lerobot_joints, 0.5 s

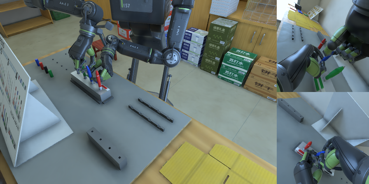R joints 92 31 -98 117 55 -91 108, 464 -89 941, -3 5 -100, 94 -33 -4, 1, tips 19 35 106, 18 57 108, 7 46 60, -10 44 54, -22 42 49. L joints 25 -1 -70 101 -47 -90 146, 468 -86 899, 78 -49 -39, -53 -85 0, 0, tips 17 -36 105, 19 -57 110, 7 -45 63, -11 -43 56, -22 -41 51. Torso joints 412. Base. Camera 981 314 1361, -71 -26 -66, -32 95 -3
{"right_j1.pos": 92.2, "right_j2.pos": 30.8, "right_j3.pos": -98.4, "right_j4.pos": 116.5, "right_j5.pos": 54.5, "right_j6.pos": -90.8, "right_j7.pos": 107.5, "right_grip.pos": 1, "right_thumb_x.pos": 19.3, "right_thumb_y.pos": 35.4, "right_thumb_z.pos": 106.3, "right_index_x.pos": 18.4, "right_index_y.pos": 56.9, "right_index_z.pos": 108.1, "right_middle_x.pos": 6.7, "right_middle_y.pos": 45.6, "right_middle_z.pos": 60.5, "right_ring_x.pos": -9.9, "right_ring_y.pos": 43.9, "right_ring_z.pos": 54.3, "right_little_x.pos": -22.0, "right_little_y.pos": 42.4, "right_little_z.pos": 49.5, "left_j1.pos": 24.7, "left_j2.pos": -0.5, "left_j3.pos": -69.8, "left_j4.pos": 100.9, "left_j5.pos": -46.7, "left_j6.pos": -89.9, "left_j7.pos": 145.9, "left_grip.pos": 0, "left_thumb_x.pos": 16.6, "left_thumb_y.pos": -36.3, "left_thumb_z.pos": 105.3, "left_index_x.pos": 18.8, "left_index_y.pos": -57.4, "left_index_z.pos": 110.1, "left_middle_x.pos": 6.7, "left_middle_y.pos": -45.0, "left_middle_z.pos": 63.1, "left_ring_x.pos": -10.5, "left_ring_y.pos": -42.8, "left_ring_z.pos": 56.2, "left_little_x.pos": -21.9, "left_little_y.pos": -41.4, "left_little_z.pos": 51.0, "t1.pos": 411.8, "forward.pos": 0.0, "left.pos": 0.0, "turn_left.pos": 0.0}

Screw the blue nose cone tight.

{"right_j1.pos": 92.1, "right_j2.pos": 30.8, "right_j3.pos": -98.4, "right_j4.pos": 116.5, "right_j5.pos": 54.5, "right_j6.pos": -90.8, "right_j7.pos": 107.8, "right_grip.pos": 0, "right_thumb_x.pos": 20.6, "right_thumb_y.pos": 42.6, "right_thumb_z.pos": 103.0, "right_index_x.pos": 20.4, "right_index_y.pos": 47.9, "right_index_z.pos": 102.1, "right_middle_x.pos": 6.7, "right_middle_y.pos": 45.9, "right_middle_z.pos": 60.8, "right_ring_x.pos": -11.0, "right_ring_y.pos": 43.9, "right_ring_z.pos": 54.0, "right_little_x.pos": -22.2, "right_little_y.pos": 42.6, "right_little_z.pos": 50.0, "left_j1.pos": 24.7, "left_j2.pos": -0.8, "left_j3.pos": -69.7, "left_j4.pos": 100.8, "left_j5.pos": -46.7, "left_j6.pos": -90.0, "left_j7.pos": 145.8, "left_grip.pos": 8, "left_thumb_x.pos": 17.5, "left_thumb_y.pos": -31.0, "left_thumb_z.pos": 106.3, "left_index_x.pos": 18.0, "left_index_y.pos": -64.9, "left_index_z.pos": 108.1, "left_middle_x.pos": 6.7, "left_middle_y.pos": -42.5, "left_middle_z.pos": 71.3, "left_ring_x.pos": -10.5, "left_ring_y.pos": -41.5, "left_ring_z.pos": 60.7, "left_little_x.pos": -21.0, "left_little_y.pos": -39.4, "left_little_z.pos": 57.7, "t1.pos": 411.7, "forward.pos": -0.1, "left.pos": 0.0, "turn_left.pos": 0.0}
